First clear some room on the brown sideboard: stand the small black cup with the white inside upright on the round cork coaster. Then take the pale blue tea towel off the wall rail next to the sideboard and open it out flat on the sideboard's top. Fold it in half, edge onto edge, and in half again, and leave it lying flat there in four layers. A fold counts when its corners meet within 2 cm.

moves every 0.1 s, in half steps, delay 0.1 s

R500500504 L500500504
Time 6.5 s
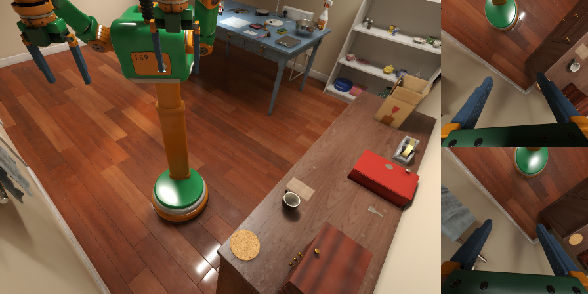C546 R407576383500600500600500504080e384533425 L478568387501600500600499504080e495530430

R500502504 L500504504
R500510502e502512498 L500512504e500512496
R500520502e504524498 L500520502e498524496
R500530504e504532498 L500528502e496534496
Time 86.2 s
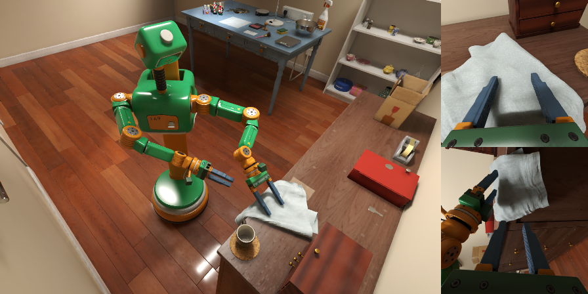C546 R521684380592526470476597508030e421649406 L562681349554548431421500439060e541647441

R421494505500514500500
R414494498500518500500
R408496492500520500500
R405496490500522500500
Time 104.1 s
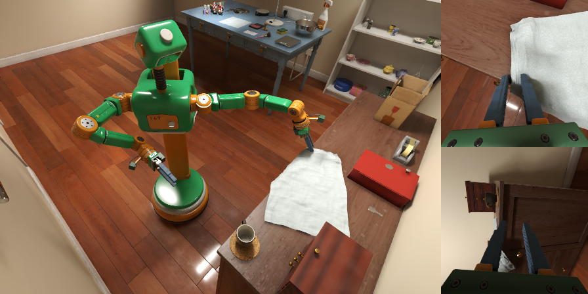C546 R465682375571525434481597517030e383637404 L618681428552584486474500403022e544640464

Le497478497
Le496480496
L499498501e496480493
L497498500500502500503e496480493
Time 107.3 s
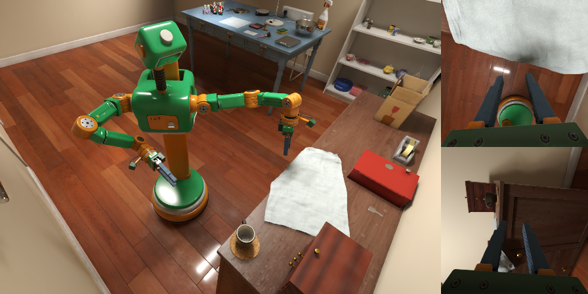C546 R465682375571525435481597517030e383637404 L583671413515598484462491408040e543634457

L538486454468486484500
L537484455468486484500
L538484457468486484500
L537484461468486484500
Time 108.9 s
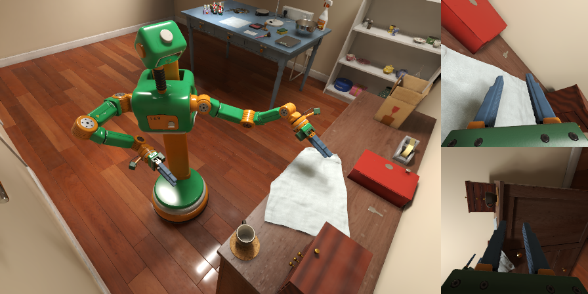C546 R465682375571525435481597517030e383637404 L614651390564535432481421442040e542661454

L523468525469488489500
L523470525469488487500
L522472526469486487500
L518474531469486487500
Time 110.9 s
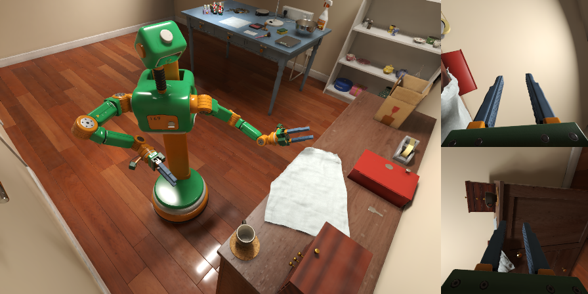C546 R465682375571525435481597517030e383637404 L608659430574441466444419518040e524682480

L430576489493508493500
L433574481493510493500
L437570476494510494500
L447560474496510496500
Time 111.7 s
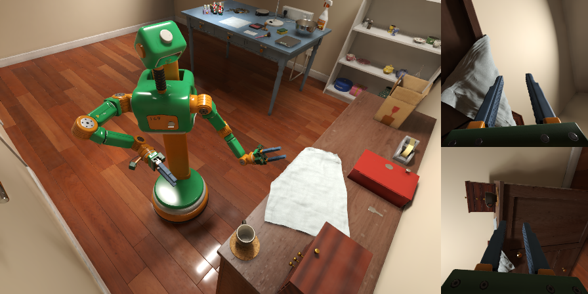C546 R465682375571525434481597517030e383637404 L584686425565433465441426532040e515693469

hold
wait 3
L499500501
L500500500
hold
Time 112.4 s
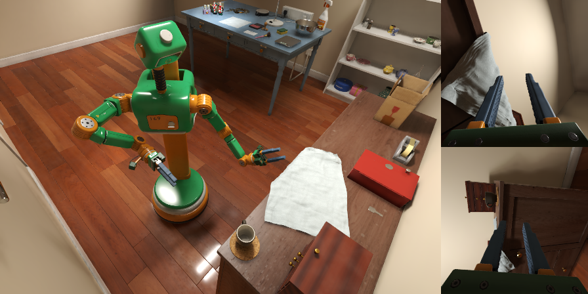C546 R465682375571525435481597517030e383637404 L584687424565433464441426532040e515693469

hold
hold
R499504501 L497504503
R499516501e503514500 L497514503e504514501
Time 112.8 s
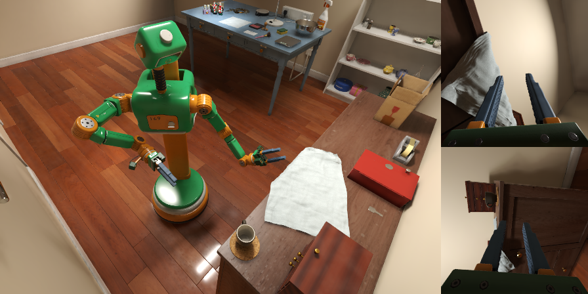C546 R465682375571525435481597517030e383637404 L584687424565433464441426532040e515693468

R499530501e503528500 L499528501e503530506
R499540501e500540500 L500540500e501540499
R499550501e501548499 L499550501e501542487
R499548501e501548499 L499548501e501542487
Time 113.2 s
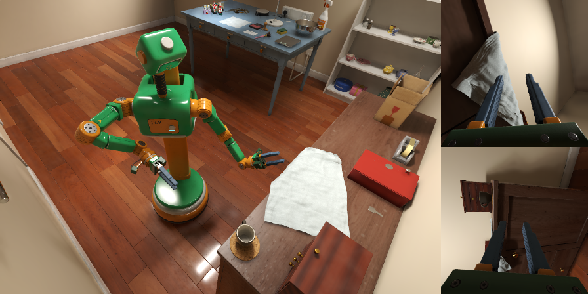C546 R465690375571525435481597517030e383643404 L584695424565433464441426532040e516699468

R499542501e500542500 L499542501e500540497
R496540502e500540500 L499540501e501540499
R497540503e500540500 L499540501e500540500
R499542501e501542499 L499540501e499542499
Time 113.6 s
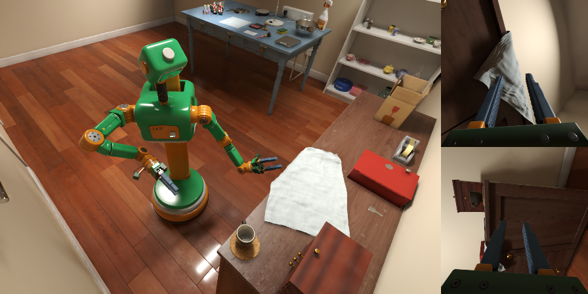C546 R465700375571525435481597517030e383653403 L584705424565433464441426532040e516708466

R499538501e500538500 L499538501e499540501
R499538501e500538500 L499540501e500540500
R499538501e500540500 L499538501e501540501
R499538501e500538500 L499536501e500540506
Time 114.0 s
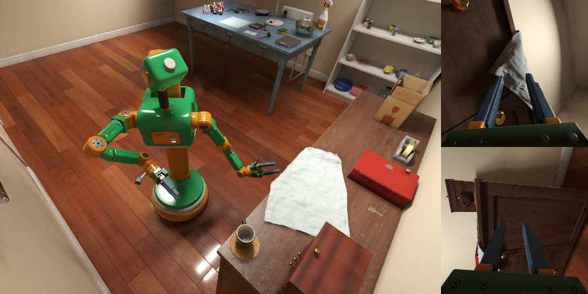C546 R465709375571525435481597517030e383662404 L584714424565433464441426532040e516717466

R499530501e499532501 L499528501e498540514
R499518501 L499516501e499528513
hold
hold
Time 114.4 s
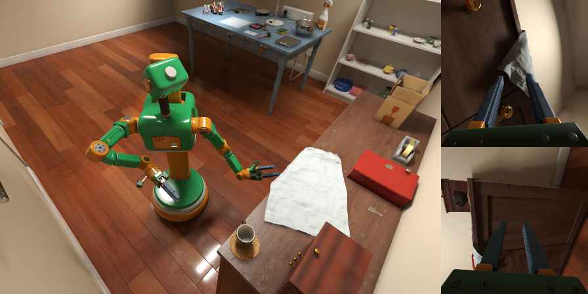C546 R465715375571525435481597517030e383669404 L584719424565433464441426532040e516725469

hold
hold
hold
R499508501e500508500 L499508501e499510499
R499524501e500524500 L499524501e499526499
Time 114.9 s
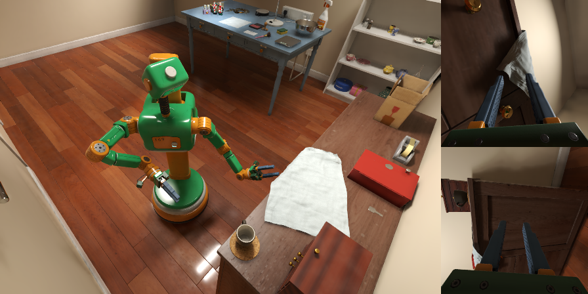C546 R465715375571525435481597517030e383669404 L584719424565433464441426532040e516725469

R499538501e501538499 L500540500e501538499
R499546501e501544499 L500546500e503544497
R499544501e500544500 L499542501e500544500
R497534500e499534501 L499532501e499536504
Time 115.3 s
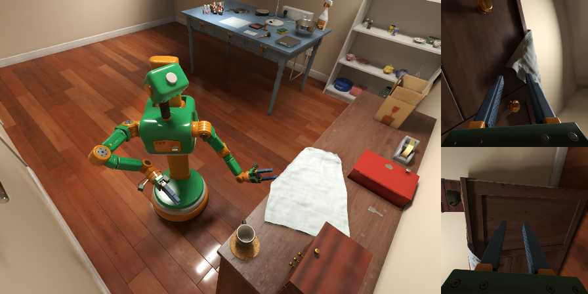C546 R465723376571525435481597517030e383677404 L584727424565433464441426532040e516733468

R499516501e500518500 L499516501e499520504
Le500504500
R499500501
hold
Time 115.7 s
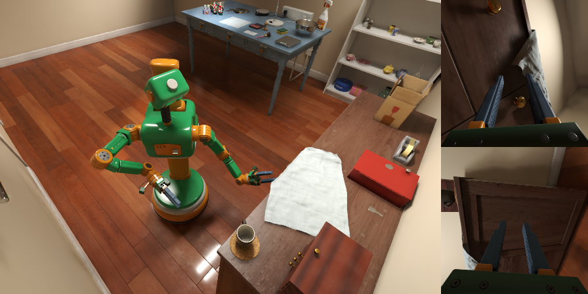C546 R465727376571525435481597517030e383682404 L584732424565433464441426532040e516738469

hold
L504490498499502499500
L513480495497504497497
L524468492497506494500
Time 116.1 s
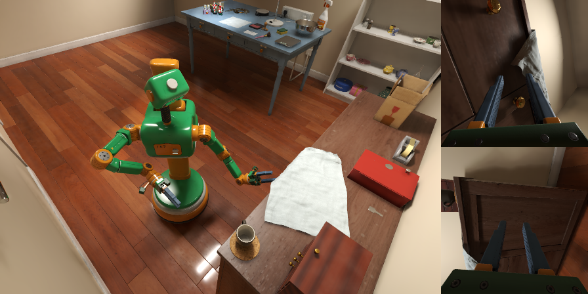C546 R465727375571525435481597517030e383682404 L585731424564432464441427533040e516737468

L531458488496508493500
L534452488496508493500
L532454489496508493500
L524464492497506494500
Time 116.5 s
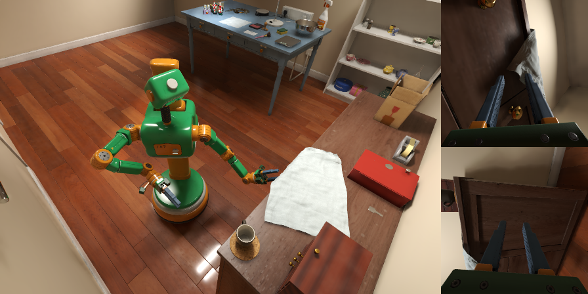C546 R465727375571525435481597517030e383682404 L591722421559428463439430538037e522734465

L517476494497504497500
L507488498
L500496500
L499498501500500500500
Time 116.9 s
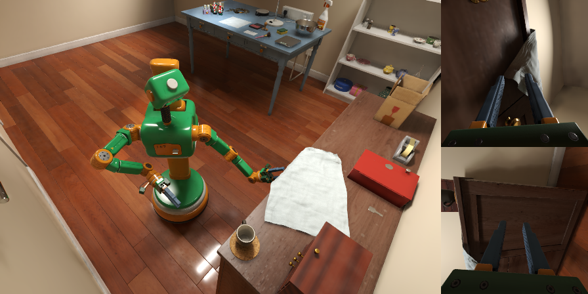C546 R465727375571525435481597517030e383682404 L596717420555426462439433542037e526731462

hold
hold
L501500499
L504498496
L507496496
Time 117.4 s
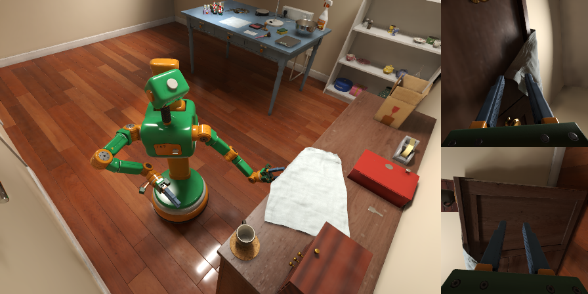C546 R465727375571525435481597517030e383682404 L596717419555426462439433542037e526731461

L508498494
L507500493
L506498494
L506496494e508486469
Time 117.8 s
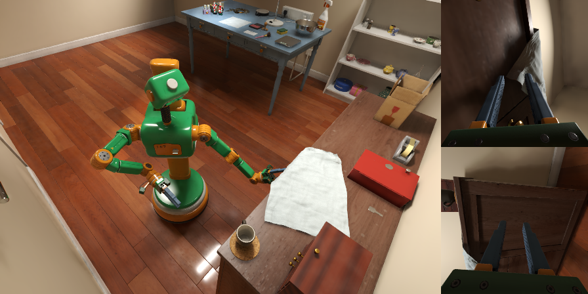C546 R465727375571525435481597517030e383682404 L598717418555426462439433542037e528729455

L504496496e508488472
Le502494486
hold
L499498501
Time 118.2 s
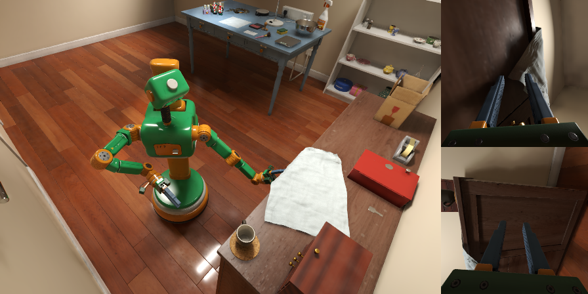C546 R465727375571525435481597517030e383682404 L599716416555426462439433542037e529727450

hold
hold
L499498501501500501500
L501498501502500504500e494512541
L499498501506500508500e491516577
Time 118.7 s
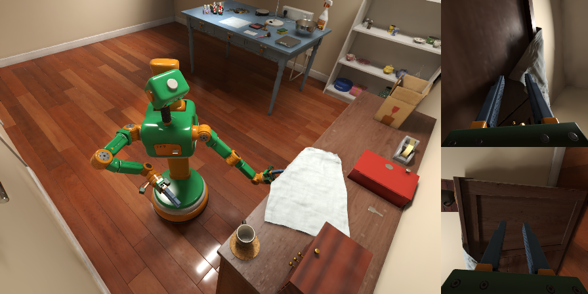C546 R465727375571525435481597517030e383682404 L599716416556426462439433542037e529727451

L497496500507500510500
L499496499507502510500
L501496496
L503498494
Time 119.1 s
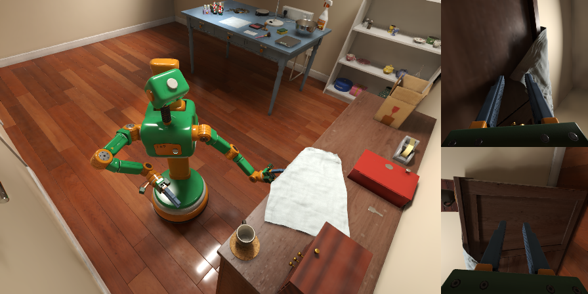C546 R465727375571525435481597517030e383682404 L600716416560432458444427539037e527729465

L499498501
L499498501500500500500
hold
hold
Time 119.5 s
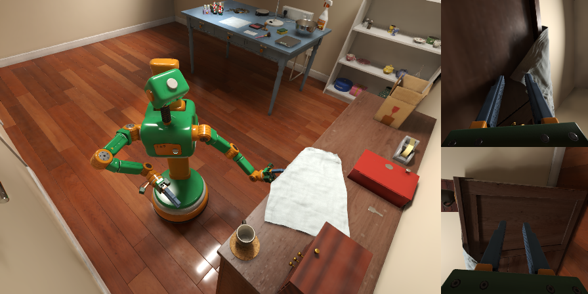C546 R465727375571525435481597517030e383682404 L600716416561433458445426538036e528729465

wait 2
L497498500
L497494500
L496490502
L497482503
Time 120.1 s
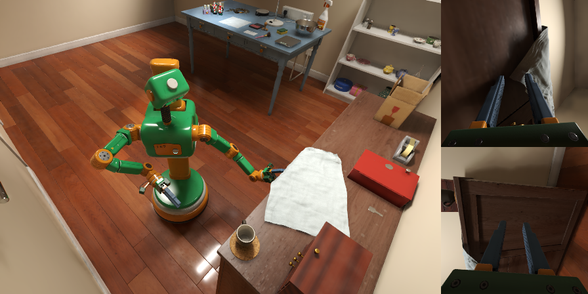C546 R465727375571525435481597517030e383682404 L600716416561433458445426538037e527729466

L499480501
L499480501
L496480502
hold
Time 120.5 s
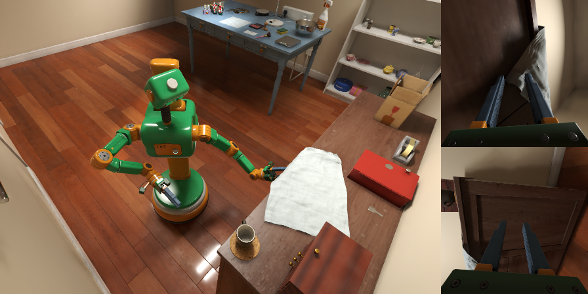C546 R465727375571525435481597517030e383682404 L600712416561433458445426538037e528729469

L499496501
L499498501500500500497
L499498501500500500496
L499498501500500500490
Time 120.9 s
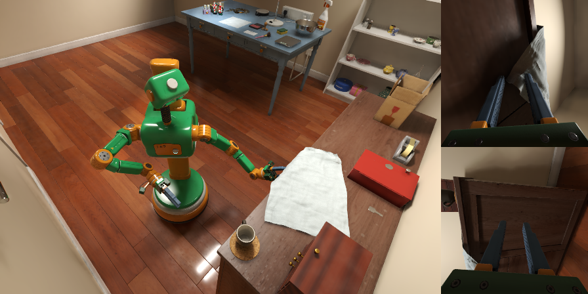C546 R465727375571525435481597517030e383682404 L600711416561433458445426538033e527728470

L499498501500500500503
hold
hold
hold
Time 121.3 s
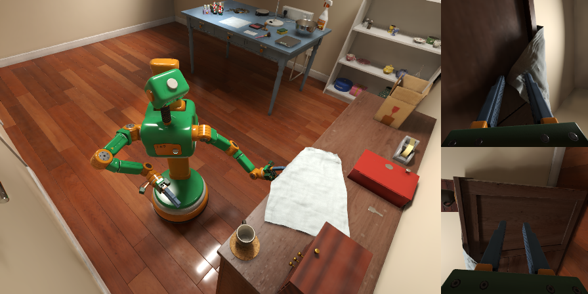C546 R465727375571525435481597517030e383682404 L600711416561433458445426538036e527728470

hold
hold
hold
hold
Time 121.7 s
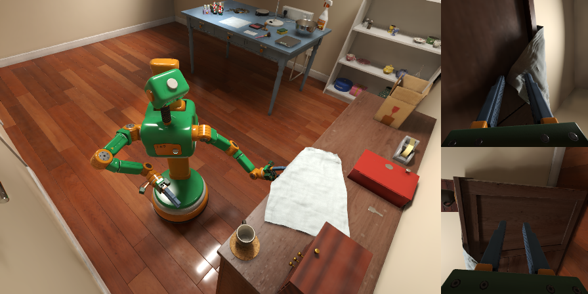C546 R465727375571525435481597517030e383682404 L600711416561433458445426538036e527728470

L497498500500500500482
L496498499
hold
L497496500
L499492499
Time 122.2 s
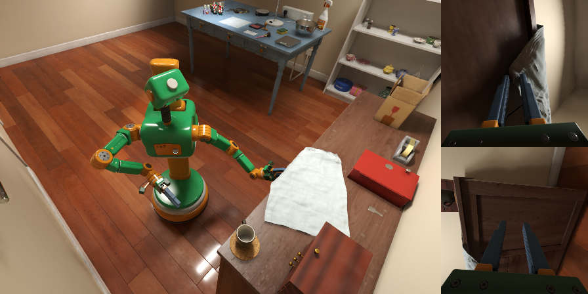C546 R465727375571525435481597517030e383682404 L600711416561433458445426538018e527728470

L503492497499500499491
L503494497500500500491
L503494497500500500495
hold
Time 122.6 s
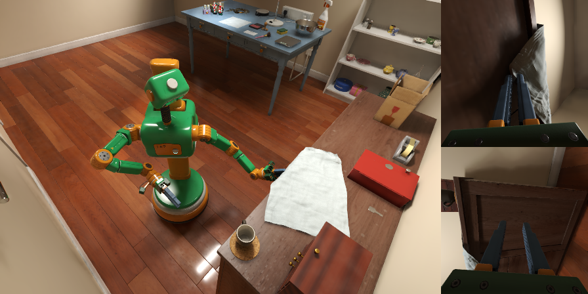C546 R465727375571525435481597517030e383682404 L600710415561433458445426538008e528728469

hold
hold
hold
hold
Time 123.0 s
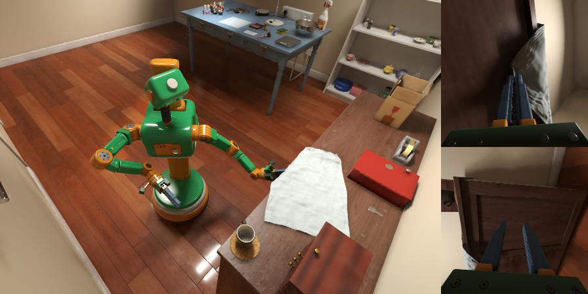C546 R465727375571525435481597517030e383682404 L600709415561433458445426538003e528728469

hold
hold
hold
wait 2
L492498506
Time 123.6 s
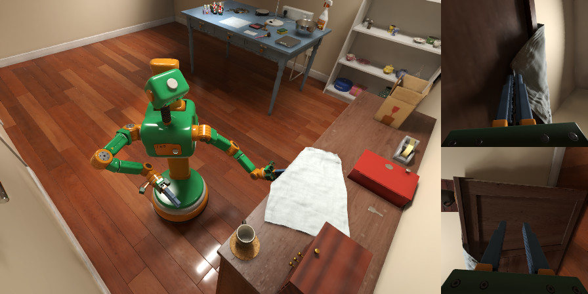C546 R465727375571525435481597517030e383682404 L601709415561433458445426538003e528728469

L485498513
L477498525500498500500
L470496535500496500500
L466490542499496501500
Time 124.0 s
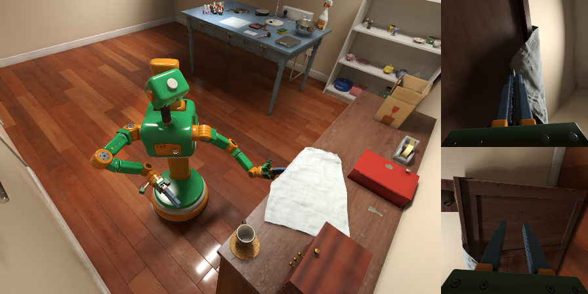C546 R465727375571525435481597517030e383682404 L597709418562434458445425537003e526729474

L463486545499494501500
L464480546501490501500
L467476546501490501500e466494548
L467472543501488501500e466490542
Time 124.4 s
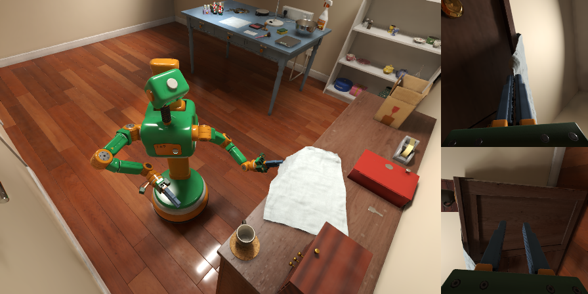C546 R465727375571525435481597517030e383682404 L589706428566436461445423533003e518729485

L470470540501488501500e463494536
L475470537503488500500
L478470532503488500500
L484476523503490500500
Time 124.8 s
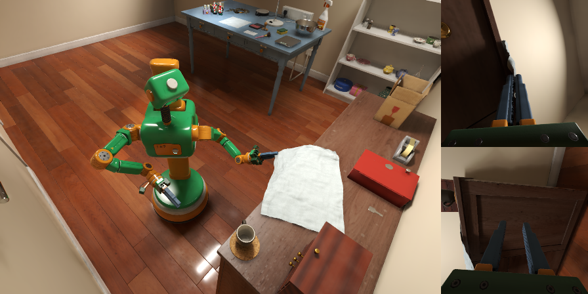C546 R465727375571525435481597517030e383682404 L584700436570438465443422526003e510727494

L490484513
L494492506500498500500
hold
hold
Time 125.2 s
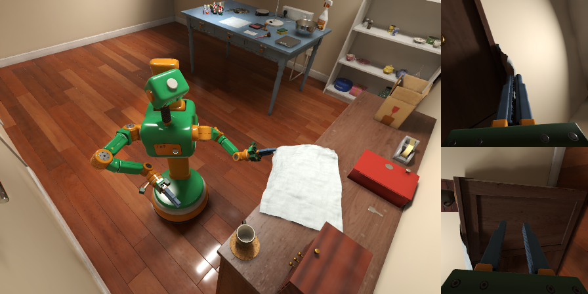C546 R465727375571525435481597517030e383682404 L582697439572439467443421522003e506727497

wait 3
R499498501 L499496501
R499490501e500490500 L499488501e501488501
R499476501e500476500 L499478501e501474501
R499464501e500466500 L499466501e500464500
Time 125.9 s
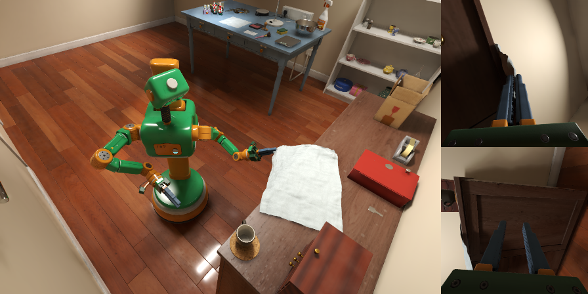C546 R465726376571525435481597517030e383681404 L582696439572439467443421523003e506726497

R499454501e500456500 L499454501e500460500
R499450501e499450501 L499448501e499458501
R499452501e499452501 L499452501e499458501
R497458500e500458500 L499456501e500458500
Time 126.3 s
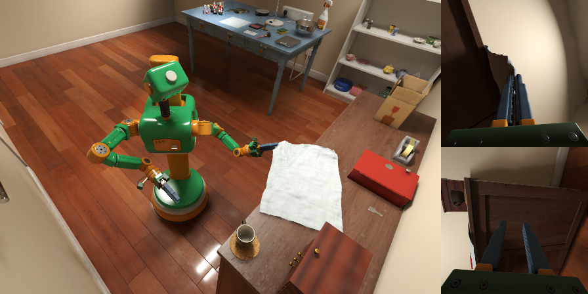C546 R465716376571525435481597517030e383671404 L582686439572439467443421523003e506718497

R499460499e501462499 L499460501e500458500
R500458500e501458499 L499458501e500458500
R499458501e501458499 L499458501e500458500
R499458501e500458500 L497456503e500458500
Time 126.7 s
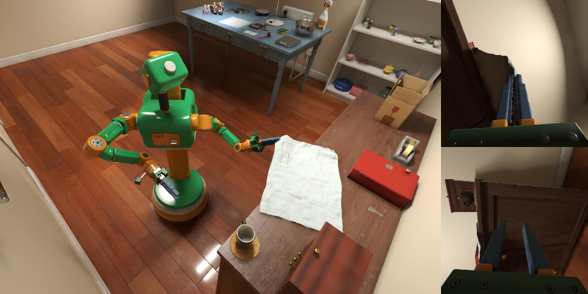C546 R465707375571525435481597517030e383661404 L582676439572439467443421523003e506708497

R499458501e500460500 L496456502e500458500
R499458501e500458500 L497458500e500458500
R499460501e500458500 L499458501e501458499
R499462501e501462499 L499462501e500460500
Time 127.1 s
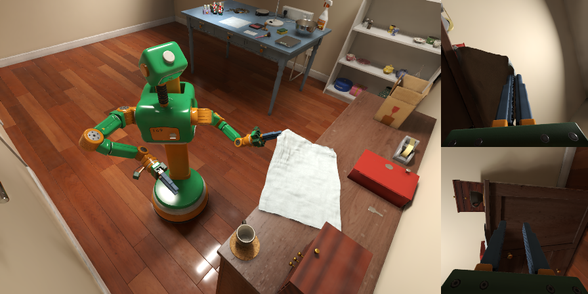C546 R465697375571525435481597517030e383652404 L582667439572439467443421523003e506698497

R499470501e503470497 L499470501e501460499
R499484501e503482497 L499482501e501472499
Le500492500
hold
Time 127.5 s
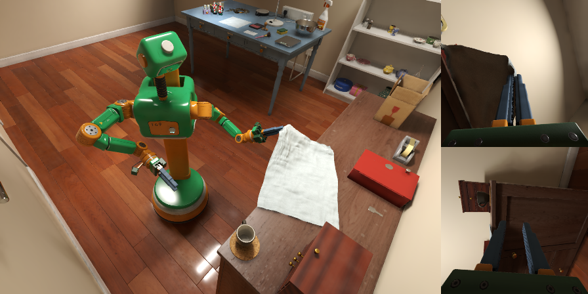C546 R465691375571525434481597517030e383646404 L582661439572439467443421523003e506690497

hold
hold
hold
hold
Le490510493
